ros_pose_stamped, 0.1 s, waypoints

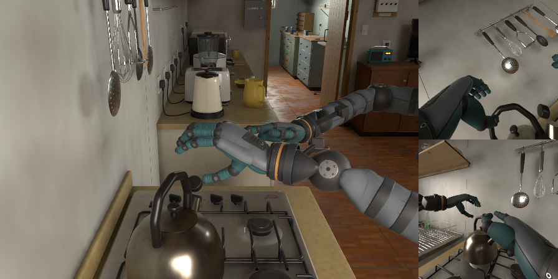R 353 352 231, -27 77 -57, 53 62 58, 41, tips 51 86 77, 26 139 103, 4 145 110, -9 39 58, -14 31 68. L 358 558 297, 76 32 -57, -53 -22 -82, 53, tips 15 -13 124, 21 -80 125, 4 -81 125, -12 -82 122, -28 -84 109. Camera -89 971 561, 67 -66 -35, -70 -71 0
right_pose: {position: {x: 0.3534, y: 0.3515, z: 0.2308}, orientation: {x: -0.194, y: -0.866, z: -0.391, w: 0.245}}
right_gripper: {position: 0.0409}
right_thumb: {thumb_x: 0.0510, thumb_y: 0.0859, thumb_z: 0.0769}
right_index: {index_x: 0.0258, index_y: 0.1387, index_z: 0.1028}
right_middle: {middle_x: 0.0039, middle_y: 0.1449, middle_z: 0.1098}
right_ring: {ring_x: -0.0094, ring_y: 0.0388, ring_z: 0.0581}
right_little: {little_x: -0.0136, little_y: 0.0305, little_z: 0.0682}
left_pose: {position: {x: 0.3577, y: 0.5582, z: 0.2965}, orientation: {x: -0.738, y: 0.492, z: -0.255, w: 0.384}}
left_gripper: {position: 0.0528}
left_thumb: {thumb_x: 0.0151, thumb_y: -0.0129, thumb_z: 0.1243}
left_index: {index_x: 0.0210, index_y: -0.0805, index_z: 0.1255}
left_middle: {middle_x: 0.0040, middle_y: -0.0810, middle_z: 0.1253}
left_ring: {ring_x: -0.0124, ring_y: -0.0818, ring_z: 0.1216}
left_little: {little_x: -0.0276, little_y: -0.0837, little_z: 0.1095}

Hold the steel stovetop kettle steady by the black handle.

right_pose: {position: {x: 0.3535, y: 0.3516, z: 0.2308}, orientation: {x: -0.194, y: -0.866, z: -0.391, w: 0.245}}
right_gripper: {position: 0.0404}
right_thumb: {thumb_x: 0.0509, thumb_y: 0.0869, thumb_z: 0.0770}
right_index: {index_x: 0.0258, index_y: 0.1390, index_z: 0.1023}
right_middle: {middle_x: 0.0047, middle_y: 0.1440, middle_z: 0.1104}
right_ring: {ring_x: -0.0103, ring_y: 0.0375, ring_z: 0.0590}
right_little: {little_x: -0.0128, little_y: 0.0330, little_z: 0.0644}
left_pose: {position: {x: 0.3575, y: 0.5571, z: 0.2976}, orientation: {x: -0.738, y: 0.492, z: -0.255, w: 0.384}}
left_gripper: {position: 0.0518}
left_thumb: {thumb_x: 0.0155, thumb_y: -0.0129, thumb_z: 0.1243}
left_index: {index_x: 0.0210, index_y: -0.0804, index_z: 0.1256}
left_middle: {middle_x: 0.0041, middle_y: -0.0805, middle_z: 0.1254}
left_ring: {ring_x: -0.0125, ring_y: -0.0822, ring_z: 0.1216}
left_little: {little_x: -0.0275, little_y: -0.0839, little_z: 0.1093}
